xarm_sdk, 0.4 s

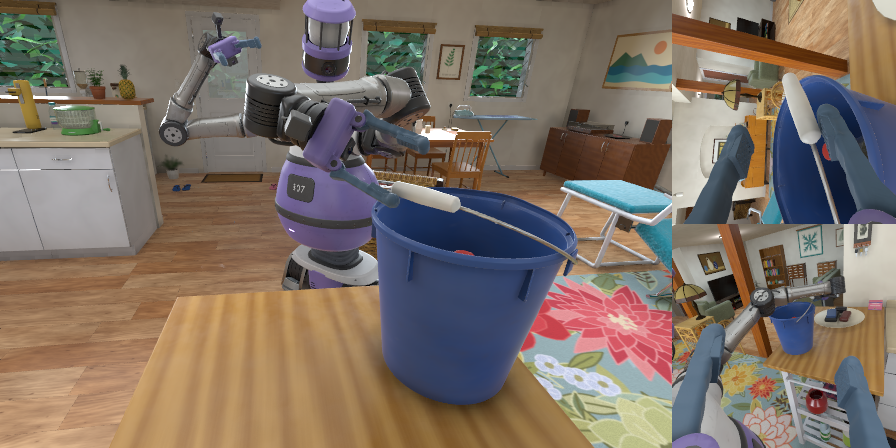R 273 -121 1431, 26 96 -7, 86 -27 -43, 100. L 602 566 1272, -16 94 -31, 52 -19 -83, 60. Camera 999 755 1379, -75 -54 -39, -60 80 3
right.set_servo_cartesian([273.4, -120.9, 1431.4, -99.2, -64.3, -7.0])
right.set_gripper_position(850)
left.set_servo_cartesian([602.1, 566.0, 1271.6, -110.3, -27.5, 19.1])
left.set_gripper_position(512)

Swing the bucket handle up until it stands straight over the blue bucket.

right.set_servo_cartesian([272.9, -120.7, 1431.5, -99.3, -64.4, -7.0])
left.set_servo_cartesian([568.7, 570.0, 1299.6, -117.3, -43.3, 26.5])
left.set_gripper_position(351)
